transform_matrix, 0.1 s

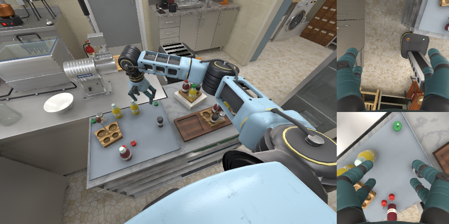R 555 -149 169, 9 -11 -99, -72 -70 1, 64, tips 18 -40 131, 19 40 131, -19 40 131, -19 -40 131. L 357 360 356, 0 0 -100, 0 -100 0, 112, tips 19 66 131, 19 -66 131, -19 -66 131, -19 66 131. Base. Head -30 52. Camera 119 -36 612, 53 -31 -79, -50 -87 0
right matrix: 0.692 -0.716 0.085 0.555 -0.709 -0.698 -0.106 -0.149 0.135 0.013 -0.991 0.169; gripper: 0.064; thumb: 0.018 -0.040 0.131; index: 0.019 0.040 0.131; middle: -0.019 0.040 0.131; ring: -0.019 -0.040 0.131
left matrix: 1.000 0.000 -0.001 0.357 0.000 -1.000 0.000 0.360 -0.001 0.000 -1.000 0.356; gripper: 0.112; thumb: 0.019 0.066 0.131; index: 0.019 -0.066 0.131; middle: -0.019 -0.066 0.131; ring: -0.019 0.066 0.131
base: 0.000 0.000 0.000
head: -0.522 0.909

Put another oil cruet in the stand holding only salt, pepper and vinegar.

right matrix: 0.860 -0.489 0.146 0.595 -0.482 -0.872 -0.083 -0.095 0.168 0.001 -0.986 0.146; ring: -0.019 -0.041 0.131
left matrix: 1.000 0.000 -0.002 0.357 0.000 -1.000 0.000 0.361 -0.002 0.000 -1.000 0.356
head: -0.521 0.908
